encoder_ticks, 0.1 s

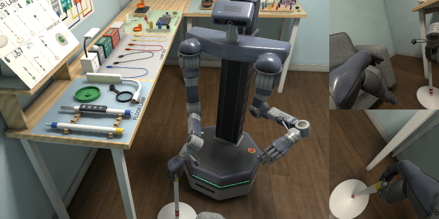R joints -44 19 17 72 -40 -78 73, 494 -68 426, 0 1 -100, 76 -65 0, 17, tips 15 30 124, 24 62 125, 6 62 125, -10 42 56, -22 41 51. L joints 5 -22 61 111 91 -92 -56, 286 308 596, 40 -50 -77, -86 9 -50, 96, tips 15 12 123, 21 -106 124, 4 -106 125, -13 -107 122, -28 -104 102. Torso joints 279. Base. Camera 1308 442 1604, -66 -45 -60, -53 84 -5
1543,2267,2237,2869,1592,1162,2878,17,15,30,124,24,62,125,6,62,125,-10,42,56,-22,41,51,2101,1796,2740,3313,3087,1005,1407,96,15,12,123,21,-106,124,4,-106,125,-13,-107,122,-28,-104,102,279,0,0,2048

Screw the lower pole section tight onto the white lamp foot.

1536,2385,2268,2712,1521,1023,3137,2,17,50,118,22,52,122,6,55,122,-11,43,55,-22,42,51,2101,1796,2740,3313,3087,1005,1408,96,15,12,123,21,-106,124,4,-106,125,-13,-107,122,-28,-104,102,279,0,0,2048
